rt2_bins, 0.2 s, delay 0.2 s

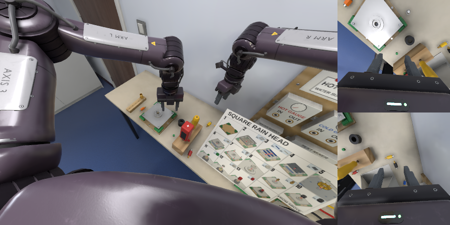R 553 -188 210, 0 -1 -100, 67 -74 0, 50. L 472 61 189, 0 0 -100, 18 -98 0, 55. Base. Camera 129 12 635, 58 9 -81, 16 -99 0

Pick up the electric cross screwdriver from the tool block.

0 128 128 128 128 128 128 139 108 107 151 129 128 101 126 128 128 128
